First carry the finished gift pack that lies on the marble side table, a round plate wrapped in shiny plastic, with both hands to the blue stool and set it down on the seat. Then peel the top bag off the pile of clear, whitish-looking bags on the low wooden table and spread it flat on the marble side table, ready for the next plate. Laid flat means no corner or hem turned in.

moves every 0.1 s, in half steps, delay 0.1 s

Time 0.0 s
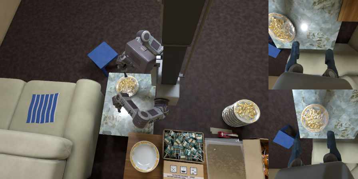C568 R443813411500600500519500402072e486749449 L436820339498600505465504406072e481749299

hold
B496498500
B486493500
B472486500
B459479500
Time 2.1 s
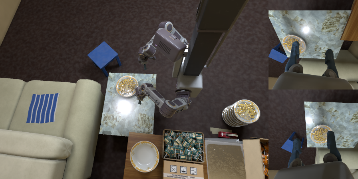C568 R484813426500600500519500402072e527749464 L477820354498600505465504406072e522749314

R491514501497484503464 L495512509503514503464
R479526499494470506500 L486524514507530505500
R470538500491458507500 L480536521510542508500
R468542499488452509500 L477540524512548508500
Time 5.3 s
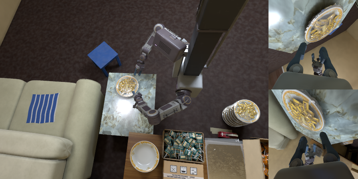C568 R463863427460570440574563524036e518784492 L460863380472569567431437536036e499781308

R506532530507486547500 L493532495500518549500
R508532532509490546500 L494530492498516548500
R507528534510492544500 L495528490497512545500
R506524532509494539500 L495524490497510539500
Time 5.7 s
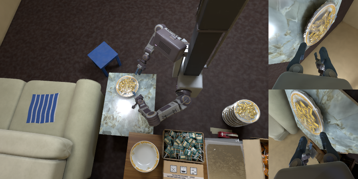C568 R464868432448560439554578532036e521790496 L458868379462560571454422542036e498788307

R504518525508496531500 L497518490498506531500
R504514518505498521500 L496514492498504523500
hold
L499504497500502506500
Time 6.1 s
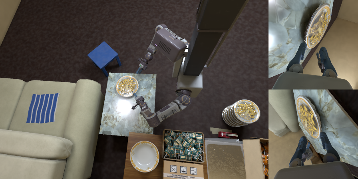C568 R464871435441554441540584536036e523795499 L458871378456554571469416544036e498793306

R499502502501500503500
hold
hold
hold
R491526490 L491528507
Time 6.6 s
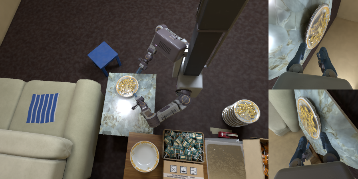C568 R464871436439553441538585537036e523796499 L458871378455553572472415545036e498794305

R479552482 L480552514
R468568476 L474568520
R465566473 L470566523
R466552471 L472552526
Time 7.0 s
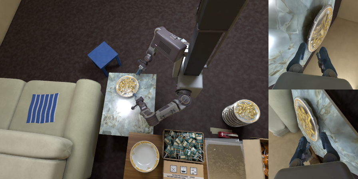C568 R462877434439553441538585537036e520801496 L455877380455553572471415545036e496799309

R470540470 L475540529
R470524470 L475524534
R470514470 L477514534
R468508470 L477508536
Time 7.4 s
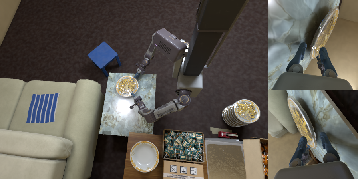C568 R457885430439553441538585537036e515807489 L451885384455553572471415545036e493806315

R470506470 L477506534
R480504478 L484504526
R489502488
L498500506
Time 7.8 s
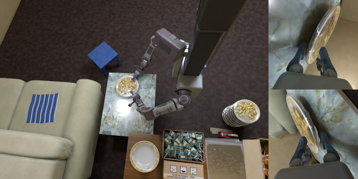C568 R452886425439553441538585537036e512809485 L448886389455553572471415545036e492808320

R498500499500500500464 L500500500499500502464
L500500500
hold
hold
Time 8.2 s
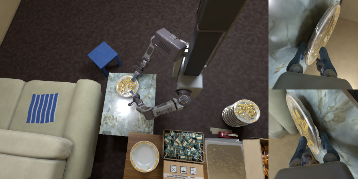C568 R451886424439553441538585537035e511810484 L447886390455553572472415545036e491808321

hold
hold
hold
hold
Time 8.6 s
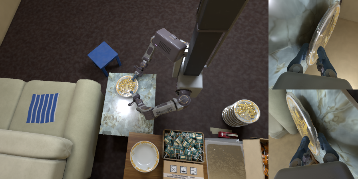C568 R451886425439553441538585537022e511810484 L447886390454553572472415545023e491808321

hold
hold
R501482498499500502500 L500482500
R500462500501500504500 L497462501501500504500
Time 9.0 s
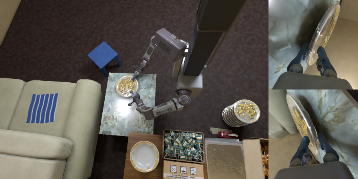C568 R451886425439553441538585537022e512810484 L447886390454553572472415545022e491808321

R496442501 L493442502500500506500
R487430502504498508500 L488430504499500508500
R475416504502498507500e510448520 L475416506499500508500
R468412506502498507500 L468410506
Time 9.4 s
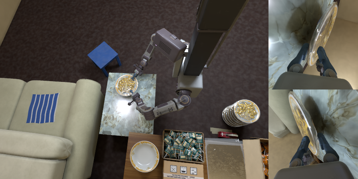C568 R451878425438551441536586536021e512805486 L447878390453552571473414544022e492803319

R473430505 L473430505500502506500
R482458502502498505500 L482458504
L493482502
hold
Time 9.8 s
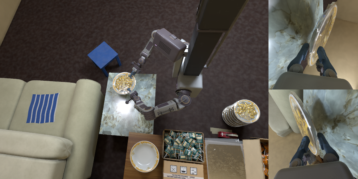C568 R447868426437550441534587537021e514798489 L443868391452550572475413543022e492795317

R500496500
hold
B501499500
B503494501
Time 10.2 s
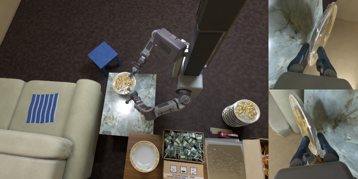C568 R447867426437550441534587537021e514798489 L443867391451550572475413543022e492795317

B506488502
B509481503
B512474504
R496498505504498501500 B515468505
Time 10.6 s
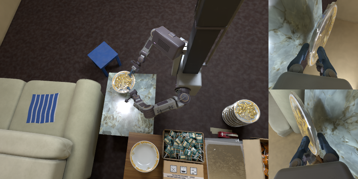C568 R445867430437550440534587537021e512798493 L441867395451550571475413543022e491795321

B517462506
B520457506
B523452507
B525448508
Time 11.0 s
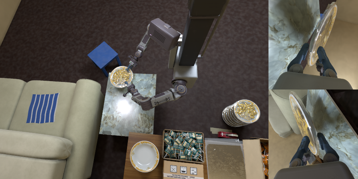C568 R440867443438550439533587537021e505798508 L436867408450550571474413543022e487795336

B527443509
B528440509
B530437510
B531435510
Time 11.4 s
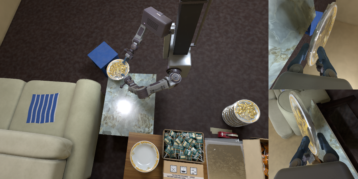C568 R429867467440550438532587538021e494798531 L426867432448550569473413542022e480795358

B532433511
B532432511
B532431511
B532431510
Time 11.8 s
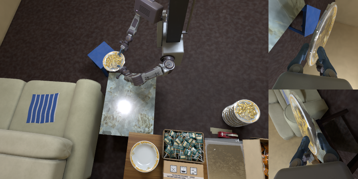C568 R418867489441550436531587539021e479798557 L416867454446550568472413541022e471795384

B532433510
B531435510
B530437510
B529439509
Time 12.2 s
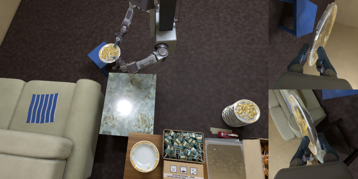C568 R405867514443550434530587540021e464798584 L405867479444550566471413540022e461795411

B527442509
B525446508
B523451508
B521456507
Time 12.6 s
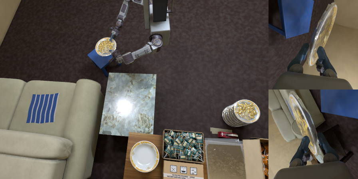C568 R392867538445550433529587541021e451798606 L392867503442550565470413539022e452795434

B518462506
B515468505
B512474504
B509479503
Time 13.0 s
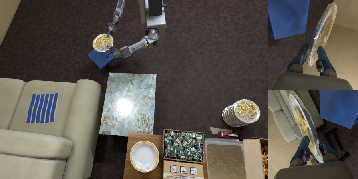C568 R384867550446550432528587542021e441798621 L385867516441550564469413539022e446795449

B506486502
B504493501
hold
hold
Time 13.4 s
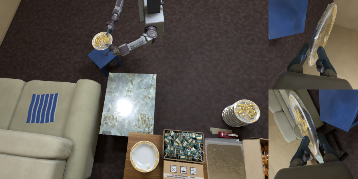C568 R381867555447550432528587542021e437798627 L383867520441550564469413539022e443795455

hold
hold
hold
hold
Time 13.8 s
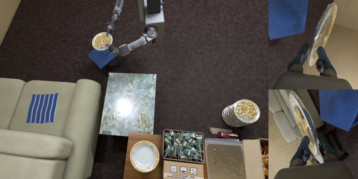C568 R382867554447550432528587542021e437798627 L383867519441550563469413539022e443795454

hold
hold
hold
hold
L498500499500500500500
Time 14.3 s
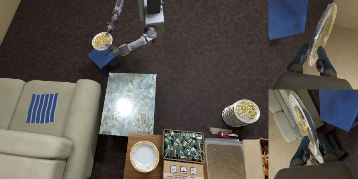C568 R382867554447550432528587542021e437798627 L383867519441550563469413539022e443795454

R498508499e500510500 L498508499e500510500
R498524499e500526500 L498524499e500524500
R500544500e500544500 L500544500e499542502
R500562500e499558497 L500560500e499558502
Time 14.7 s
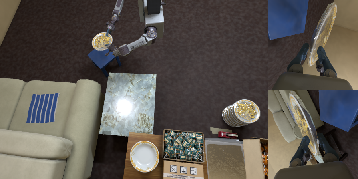C568 R381868554447550432528586542021e437799627 L383868519441550564468413538022e443796454

R500568500e499564497 L500566500e499564502
R500568500e499564497 L498566499e499566502
R500564500e499562497 L498562499e499562502
R497562501e499560497 L498562499e500562500
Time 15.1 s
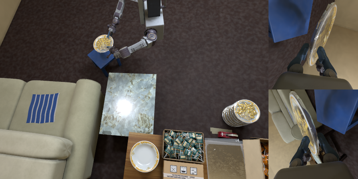C568 R382878554447550432528587542021e437809627 L383879519441550564468413538022e443806455

R499556502e500556500 L498556499e500556500
R499544502e501546503 L498544499e503546499
Re499530502 Le503526497
R498510499 L498510499
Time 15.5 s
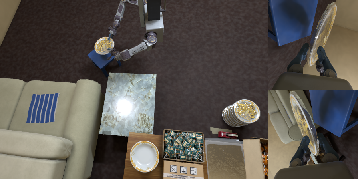C568 R382887554447550432528587542021e437818627 L383887519441549564468413538022e443816455

hold
hold
hold
hold
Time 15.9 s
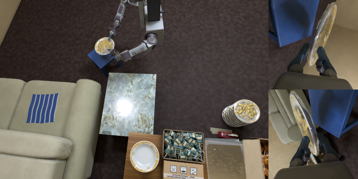C568 R381889554447550432528587542021e437820628 L383889519441549564468413538022e443817454

R480528497 L478528496
R457556495 L456554493497502503500
R437580493 L438578491
R429586492 L429584490495500502500
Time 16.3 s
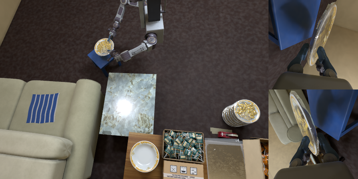C568 R379893554447550431528587542021e436823625 L381893519441549564468413538022e442821456

R433586491 L434586489
R441582492 L442582490
R453574494 L454574492
R463564496 L464564494496500501500
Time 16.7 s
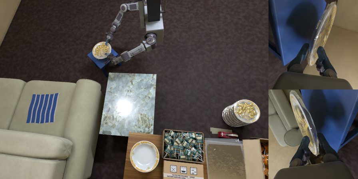C568 R368906552448549431528587541021e434837615 L370906518441549564469413538022e440835464

R475552498504500501500 L474552495
R485544499504500499500 L484544497496500499500
R491538501 L492538499
R496534501504500499500 L496532499
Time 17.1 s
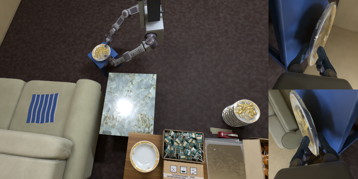C568 R364916552448550431528587541021e436848606 L365916517442550564468413538022e442848472

R497524501 L498522499
hold
hold
hold
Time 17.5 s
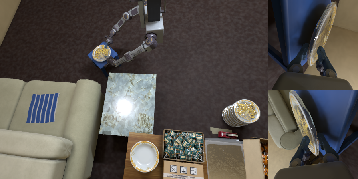C568 R364919552448550431527587541021e439854603 L365919517441549564469413539022e444854475

hold
R496504501501504496515 L496504499499498496514
hold
hold
hold
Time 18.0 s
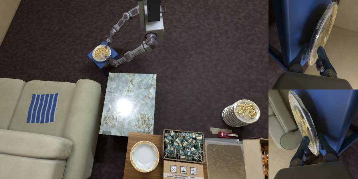C568 R364920552448550431528587541022e439854602 L365920517442550564469413539022e444854476

hold
hold
R503500503 L503500497
R515496518 L516498484
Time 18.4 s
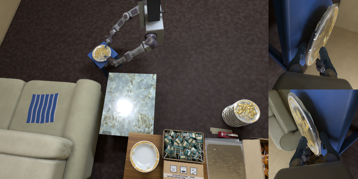C568 R363920552447551432529586541036e439854602 L364920517442551564467414539036e444854476

R527492533 L530492468
R538480543 L542480460
R546468544500500500514 L550468460500500500514
R552452538 L556452467
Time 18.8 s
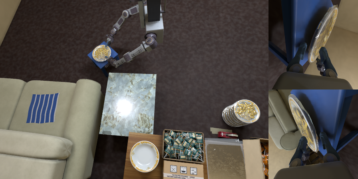C568 R366919556447551432529586542036e437849609 L368919513442551563468414539036e443849469

R557438531 L559438476
R561424519500502500500 L562422488501498498500
R562412509498506499524 L564412499501494498532
R564404499499512497500 L564406510501486498500
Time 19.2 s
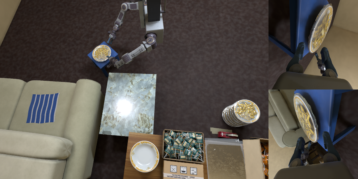C568 R375910561447551433529586542050e436836622 L377910509441551563467414539048e442835458

R566402494499518497500 L566402517501480498500
R567404490499526497500 L566404523501474498500
R568406488499534497500 L566406530501468498500
R567408485501540496500 L565408532499462497500
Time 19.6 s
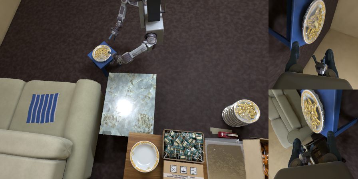C568 R384897561442551436533586539072e439822631 L386897510437551558464414536072e445819450

R567410484501542496500 L566410536499458497500
R567410484501544496500 L566410536499456497500
R565414485501542498500 L563414533499458497500
R546434491500532500500 L545434522500470500500
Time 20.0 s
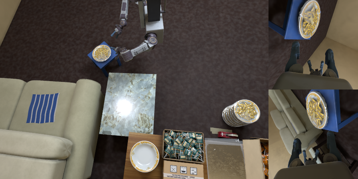C568 R396881559430553452544585530072e441813633 L397881515426553542454415527072e448808449

L523460512499482502500
hold
hold
hold
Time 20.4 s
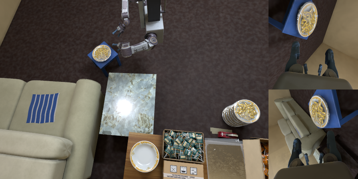C568 R402873557424553462548585524072e441806629 L403873518421553531451415520072e447800454

hold
hold
R500496500 L501496498
R500488500e501494503 L500486500e502492494
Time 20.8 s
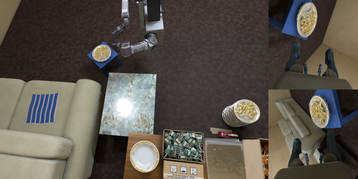C568 R402873557424553462548585524072e440806629 L403873518421553531451415520072e447800455

R500472500e501480504 L500472500e502478494
R500456500e501462503 L500456500e501460496
R500440500e502444501 L500442500e503444499
R500434500e503436499 L500434500e504436499
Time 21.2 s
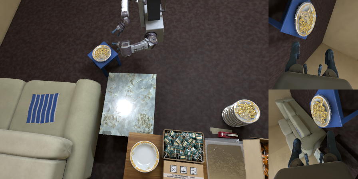C568 R402868557424553462548585524072e441803629 L403868518421553531451415520072e447797454

R500436500e501438498 L500436500e502438501
R500442500e501442498 L500440500e500440500
R500444500e498444499 L500444500e500442500
R500444500e498444499 L500444500e500444500
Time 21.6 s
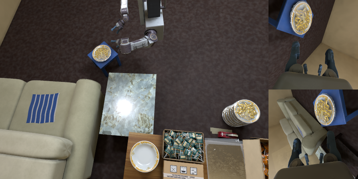C568 R402858557424553462548585523072e441793629 L403858518421553531451415520072e448788454

R500444500e500444500 L500444500e500444500
R500444500e500444500 L500444500e500444500
R500444500e500444500 L500444500e500444500
R500444500e500444500 L500444500e500444500
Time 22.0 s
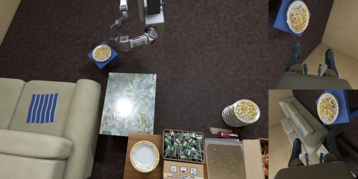C568 R402849557424553462548585524072e441784629 L403849518421553531451415520072e448779454

R500444500e500444500 L500444500e500444500
R500444500e500444500 L500444500e500444500
R500450500e498448499 L500450500e497448501
R500462500e496458499 L500462500e496460501
